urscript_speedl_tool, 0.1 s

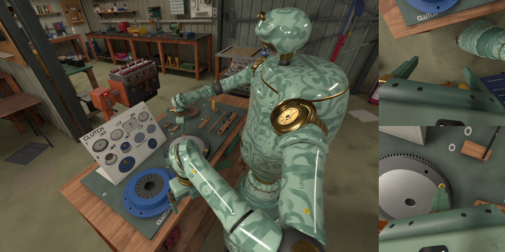R -91 674 874, 0 100 0, 8 0 100, 0. L -32 543 321, 0 100 -1, 87 0 49, 110. Base. Camera 750, -4 59 80, 100 7 0

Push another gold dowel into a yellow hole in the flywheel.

speedl(in_tool([-0.010, 0.002, 0.023, 0.00, 0.00, 0.00]), a=5) # right
rq_move(255) # right
speedl(in_tool([0.000, 0.000, 0.000, 0.00, 0.00, 0.00]), a=5) # left
rq_move(0) # left
set_base([0.000, 0.000, 0.00])
